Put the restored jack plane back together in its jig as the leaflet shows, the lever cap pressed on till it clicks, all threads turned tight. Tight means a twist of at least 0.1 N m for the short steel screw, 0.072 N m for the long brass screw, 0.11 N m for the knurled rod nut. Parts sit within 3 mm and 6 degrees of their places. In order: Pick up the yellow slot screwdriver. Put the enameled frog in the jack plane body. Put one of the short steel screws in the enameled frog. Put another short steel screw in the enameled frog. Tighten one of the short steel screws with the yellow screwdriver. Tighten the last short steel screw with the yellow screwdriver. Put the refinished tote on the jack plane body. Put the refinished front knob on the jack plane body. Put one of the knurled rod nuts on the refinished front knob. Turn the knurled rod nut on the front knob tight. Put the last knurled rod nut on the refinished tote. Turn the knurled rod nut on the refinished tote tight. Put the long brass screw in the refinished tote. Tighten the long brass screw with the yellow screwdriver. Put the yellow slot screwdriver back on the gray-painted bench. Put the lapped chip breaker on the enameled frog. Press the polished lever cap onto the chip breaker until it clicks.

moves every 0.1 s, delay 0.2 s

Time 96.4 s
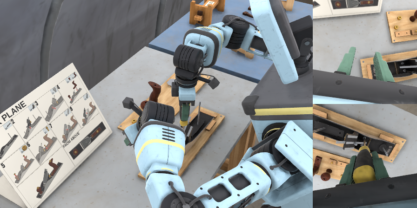C539 R523712492499600499501499400030e567670556 L481714468465582546579499562038e511675367

R500501500499552500500
R500501500500553500500
R500501500500553500500
R500501500500553500500
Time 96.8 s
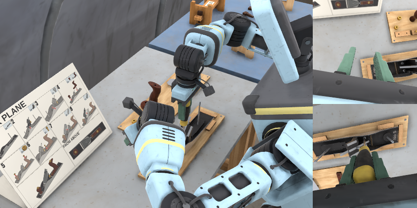C539 R523712492498600499442498419030e567668556 L481714468465582546579499562038e511675367

R500501500500553500500e503490499
R500501500500553500500
R500501500500553500500
R500501500500553500500
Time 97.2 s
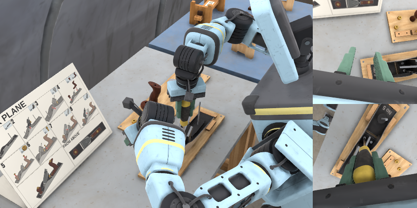C539 R523712492499600500401499486030e568664555 L481715468465582546579499562038e511675367

R500500500500552500500
R500500500500553500500
R500500500500553500500e504489498
R500500500500553500500
